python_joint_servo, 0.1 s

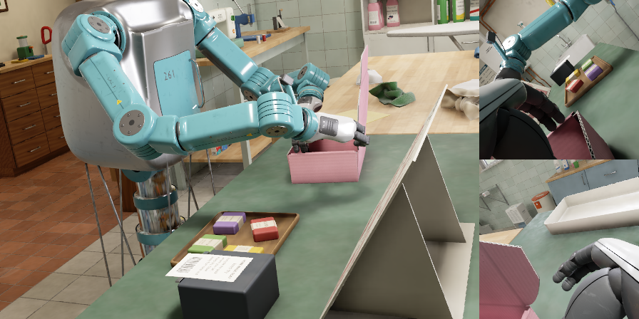R joints 48 32 -28 68 92 -60 20, 597 -173 137, -17 86 -48, 98 11 -16, 57, tips 15 11 124, 22 82 125, 4 83 125. L joints 41 13 -43 86 75 -58 -48, 471 -61 73, 7 -42 -91, -12 90 -42, 57, tips 15 -11 125, 21 -83 125, 4 -83 125. Torso joints 350. Base. Camera 933 -1423 501, -40 87 -29, 92 38 -13
right.servo_j([0.840, 0.556, -0.488, 1.180, 1.606, -1.052, 0.346])
right.gripper.move(0.057)
right.move_thumb(0.015, 0.011, 0.124)
right.move_index(0.022, 0.082, 0.125)
right.move_middle(0.004, 0.083, 0.125)
left.servo_j([0.713, 0.219, -0.742, 1.503, 1.302, -1.004, -0.838])
left.gripper.move(0.057)
left.move_thumb(0.015, -0.011, 0.125)
left.move_index(0.021, -0.083, 0.125)
left.move_middle(0.004, -0.083, 0.125)
torso.move(0.350)
base.move(0.000, 0.000, 0.000)

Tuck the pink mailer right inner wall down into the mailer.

right.servo_j([0.788, 0.545, -0.501, 1.227, 1.582, -0.904, 0.618])
right.gripper.move(0.056)
right.move_middle(0.004, 0.082, 0.125)
left.servo_j([0.721, 0.211, -0.763, 1.467, 1.276, -1.020, -0.827])
left.gripper.move(0.042)
left.move_middle(0.004, -0.070, 0.125)
torso.move(0.349)
